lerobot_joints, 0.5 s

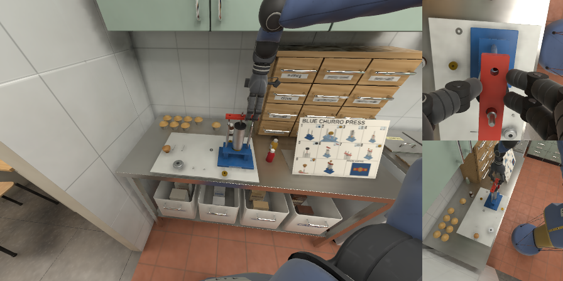R joints 146 48 -134 118 -73 31 -8, 645 -336 308, 1 3 -100, -94 35 0, 26, tips 0 -24 176, 15 25 177, -15 25 178. Torso joints 707. Base. Head -14 40. Camera 138 -28 632, 74 -18 -65, -24 -97 0
{"j1.pos": 146.2, "j2.pos": 47.6, "j3.pos": -134.1, "j4.pos": 118.2, "j5.pos": -73.3, "j6.pos": 31.4, "j7.pos": -8.2, "grip.pos": 17, "thumb_x.pos": 0.0, "thumb_y.pos": -23.9, "thumb_z.pos": 176.1, "index_x.pos": 15.2, "index_y.pos": 24.7, "index_z.pos": 177.2, "middle_x.pos": -15.2, "middle_y.pos": 24.5, "middle_z.pos": 178.1, "t1.pos": 706.7, "forward.pos": 0.0, "left.pos": 0.0, "turn_left.pos": 0.0, "pan.pos": -14.0, "tilt.pos": 40.0}

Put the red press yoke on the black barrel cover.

{"j1.pos": 143.4, "j2.pos": 48.6, "j3.pos": -134.0, "j4.pos": 119.5, "j5.pos": -71.7, "j6.pos": 28.2, "j7.pos": -6.9, "grip.pos": 7, "thumb_x.pos": 0.0, "thumb_y.pos": -5.7, "thumb_z.pos": 168.9, "index_x.pos": 15.2, "index_y.pos": 11.3, "index_z.pos": 173.4, "middle_x.pos": -15.2, "middle_y.pos": 8.8, "middle_z.pos": 173.0, "t1.pos": 706.8, "forward.pos": 0.0, "left.pos": 0.0, "turn_left.pos": 0.0, "pan.pos": -14.0, "tilt.pos": 40.0}
